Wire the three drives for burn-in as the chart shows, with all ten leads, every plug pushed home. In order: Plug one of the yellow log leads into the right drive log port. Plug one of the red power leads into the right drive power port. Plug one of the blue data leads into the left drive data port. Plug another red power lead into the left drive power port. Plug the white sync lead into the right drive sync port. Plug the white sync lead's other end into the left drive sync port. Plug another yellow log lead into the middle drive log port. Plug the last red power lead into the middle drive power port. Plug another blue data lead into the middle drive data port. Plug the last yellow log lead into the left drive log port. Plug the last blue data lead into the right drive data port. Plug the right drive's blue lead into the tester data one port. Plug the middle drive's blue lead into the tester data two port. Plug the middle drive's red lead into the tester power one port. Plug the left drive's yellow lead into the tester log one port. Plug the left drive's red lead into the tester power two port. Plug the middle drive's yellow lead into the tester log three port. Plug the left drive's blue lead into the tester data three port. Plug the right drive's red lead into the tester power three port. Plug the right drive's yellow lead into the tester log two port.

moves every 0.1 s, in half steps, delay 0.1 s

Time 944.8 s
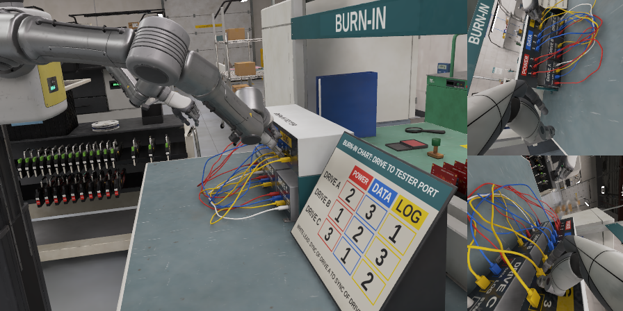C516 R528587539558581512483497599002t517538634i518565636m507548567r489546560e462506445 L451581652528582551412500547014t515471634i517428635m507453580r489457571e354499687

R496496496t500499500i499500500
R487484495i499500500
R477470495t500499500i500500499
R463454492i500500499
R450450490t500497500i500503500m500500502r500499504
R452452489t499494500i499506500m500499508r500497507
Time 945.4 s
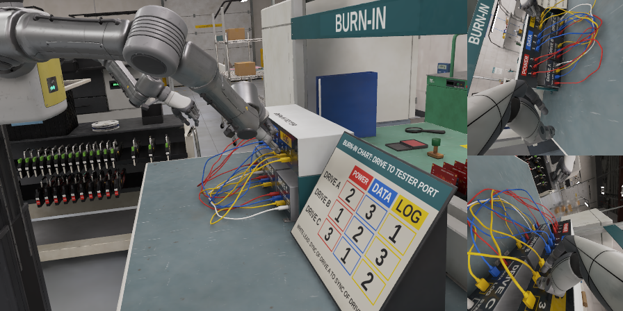C516 R523581539558581512483497599004t516537634i517566636m507549567r489546560e462499442 L451581652528582551412500547014t515471634i517428635m507453580r489457571e354499687

R461462493i499504500m500499506r500497507
R475478495m500497506r500499507
Rm500500506
Rr500500503
R500498498
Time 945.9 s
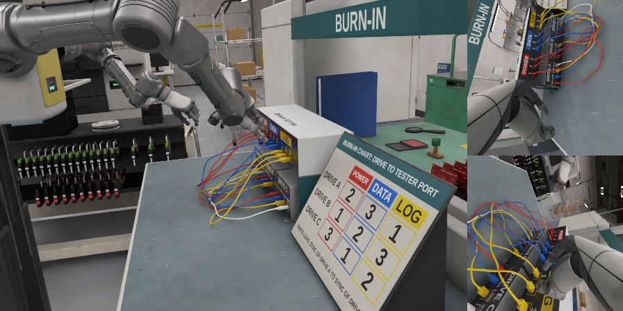C516 R515574537558581512483497599011t515531634i516571636m507546576r489544570e461489438 L451581652528582551412500547014t515471634i517428635m507453580r489457571e354499687

R496498496t500499500m499500502r500500501
R480498488502504496500t500498500i500501499r500500501
R463498474501510490500
R439500459502518486500i500501500e484490464
R422500449506522483500e481488462
